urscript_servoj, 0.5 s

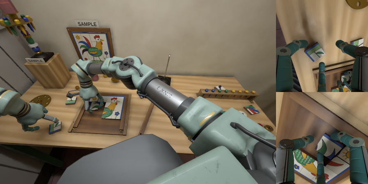R joints 88 -11 -114 40 -87 93 -139, 547 82 26, -22 9 -97, 89 -39 -24, 53, tips 0 -31 145, 34 12 145, -34 13 145. L joints 79 56 -87 109 -139 92 31, 524 303 64, 28 1 -96, 96 6 28, 77, tips 0 46 147, 41 -24 147, -40 -24 147. Torso joints 295. Base. Head -21 47. Camera 101 -26 570, 63 -25 -73, -36 -93 0
servoj([1.5272, -0.1853, -1.9970, 0.6910, -1.5220, 1.6200, -2.4338]) # right
rq_move(161) # right
set_thumb([0.000, -0.031, 0.145]) # right
set_index([0.034, 0.012, 0.145]) # right
set_middle([-0.034, 0.013, 0.145]) # right
servoj([1.3775, 0.9751, -1.5211, 1.9083, -2.4345, 1.6133, 0.5479]) # left
rq_move(117) # left
set_thumb([0.000, 0.046, 0.147]) # left
set_index([0.041, -0.024, 0.147]) # left
set_middle([-0.040, -0.024, 0.147]) # left
set_torso([0.295])
set_base([0.000, 0.000, 0.0000])
set_head([-0.3675, 0.8196])

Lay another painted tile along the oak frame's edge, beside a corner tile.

servoj([1.5445, -0.0383, -1.9022, 0.9556, -1.5187, 1.4221, -2.2766]) # right
rq_move(116) # right
set_thumb([0.000, -0.046, 0.147]) # right
set_index([0.040, 0.024, 0.146]) # right
set_middle([-0.040, 0.023, 0.147]) # right
servoj([1.3555, 0.9527, -1.5273, 1.9362, -2.4676, 1.6171, 0.5995]) # left
set_index([0.041, -0.024, 0.146]) # left
set_middle([-0.039, -0.023, 0.147]) # left
set_base([0.000, 0.000, 0.0004])
